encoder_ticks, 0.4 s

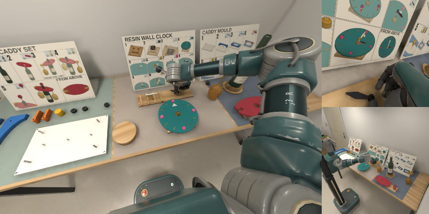R joints 107 46 -124 105 -121 80 -64, 569 -243 18, 0 -1 -100, 64 -77 1, 10, tips 18 29 107, 18 65 108, 6 43 74, -10 40 66, -21 39 59. Torso joints 581. Base. Head -14 53. Camera 126 -21 494, 59 -14 -80, -24 -97 0
3262,2567,637,3246,675,2958,1318,10,18,29,107,18,65,108,6,43,74,-10,40,66,-21,39,59,581,0,0,2048,1892,2648

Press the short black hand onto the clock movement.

3246,2565,632,3242,661,2948,1330,10,18,29,106,18,65,108,6,44,74,-10,40,66,-21,39,59,581,0,0,2048,1893,2648
